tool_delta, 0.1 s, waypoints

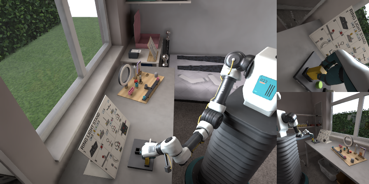R 13 908 537, -6 95 30, -99 -9 7, 13, tips 15 35 126, 21 65 128, 2 63 130, -10 40 66, -21 39 59. Base. Camera 1002, -3 63 78, 100 4 0

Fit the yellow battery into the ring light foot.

R501500502500500500487t501535484i499481495m502485494r500500500l500500499 B500500500
